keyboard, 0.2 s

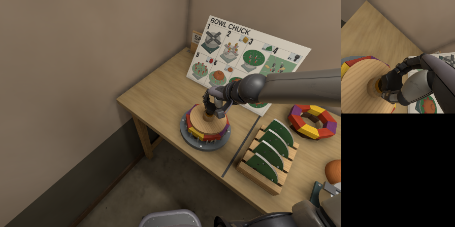R 143 452 351, 1 100 0, -45 0 89, 37, tips 13 14 105, 20 62 105, 5 64 106, -8 35 48. Base. Head -6 54. Camera 1450, 0 81 58, 100 0 0

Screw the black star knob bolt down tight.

> f1 e16 x15
